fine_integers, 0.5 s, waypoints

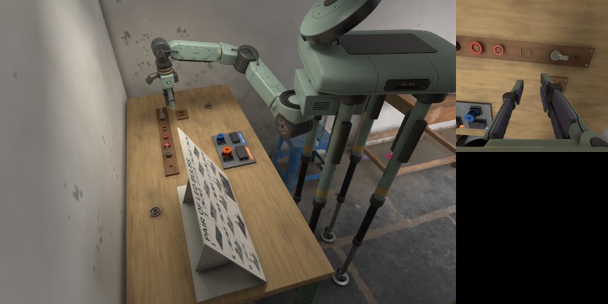R 740 -189 1002, -1 1 -100, 35 -94 -2, 32. Base. Camera 456 909 1657, 3 -76 -65, -100 -1 -3
74020,-18918,100192,-30776,-5575,140,3163,0,0,0

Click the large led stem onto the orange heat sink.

80477,-22977,99481,-31135,-4441,-48,3166,-1,0,0
